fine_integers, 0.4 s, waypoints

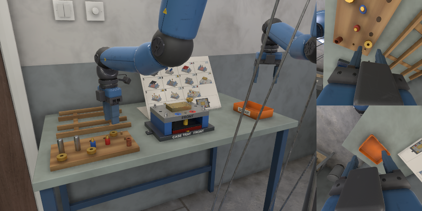R 355 -361 184, 0 0 -100, 66 76 0, 72. L 493 311 86, -1 0 -100, 98 19 -1, 42. Base. Camera -254 520 384, 83 -46 -31, -48 -88 -1
35473,-36096,18394,-10973,-29385,-19,7166,49259,31087,8587,-19961,-24233,113,4205,0,0,0

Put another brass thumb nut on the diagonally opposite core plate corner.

35443,-36123,18382,-11008,-29371,-25,7166,48857,30997,4048,-21966,-22511,-28,4205,-12,-10,-1
